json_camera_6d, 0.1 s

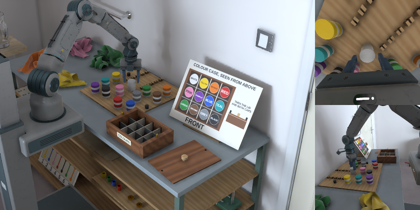R -141 -133 2605, 0 85 53, 100 3 -4, 62. Base. Camera 2108, 0 -85 -53
{"arm": {"position": [-0.141, -0.133, 2.605], "rotation": [0.054, -0.525, 0.849, 0.999, 0.031, -0.044], "gripper": 0.062}, "base": [0.000, 0.000, 0.000]}

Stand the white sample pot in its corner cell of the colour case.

{"arm": {"position": [-0.141, -0.133, 2.604], "rotation": [0.055, -0.525, 0.849, 0.998, 0.031, -0.045], "gripper": 0.038}, "base": [0.000, 0.000, 0.000]}
